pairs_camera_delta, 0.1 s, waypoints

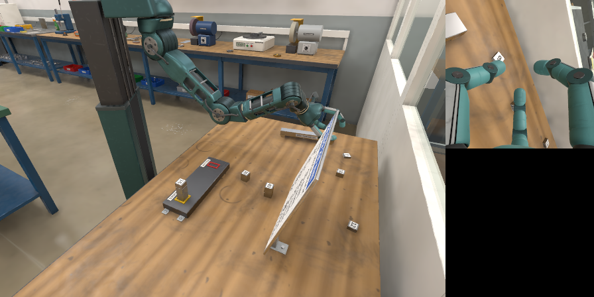R 414 -67 872, 85 52 13, 7 13 -99, 44, tips 0 -31 152, 26 15 152, -26 15 152. Base. Camera 540, -1 -84 -55

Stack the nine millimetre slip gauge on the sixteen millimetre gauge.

position x=+1 y=+25 z=+16 rotation rx=-0.2 ry=-0.5 rz=-0.3 grip=-1 thumb thumb_x=+0 thumb_y=-1 thumb_z=+0 index index_x=+0 index_y=+0 index_z=-1 middle middle_x=-1 middle_y=+0 middle_z=+0 | base forward=+0 left=+0 turn_left=+0.0
